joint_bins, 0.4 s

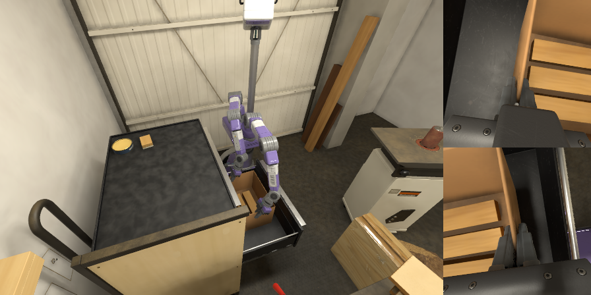R joints -67 96 6 74 -62 38 -58, 239 310 574, 36 0 -93, 0 -100 0, 8. L joints 79 56 -8 80 61 37 -136, 186 646 573, 47 0 -88, 0 -100 0, 8. Torso joints 104. Camera 574 1252 1795, -21 -72 -66, -95 30 -3

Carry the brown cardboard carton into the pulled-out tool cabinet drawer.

128 129 128 127 128 128 128 60 129 129 130 128 130 127 125 60 128
